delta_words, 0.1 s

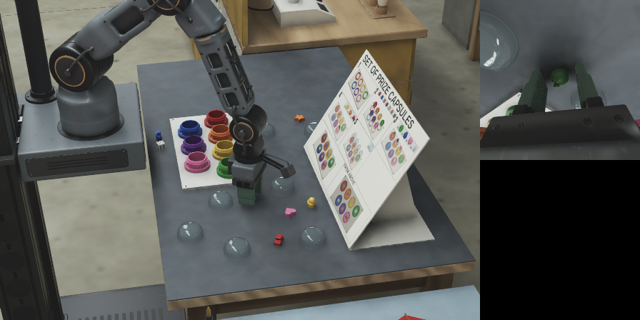R 0 1072 1502, 0 100 0, -33 0 -94, 43. Base. Camera 1084, -1 55 84, 100 2 0

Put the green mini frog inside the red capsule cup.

R up 1 tipaway 0 B500500500
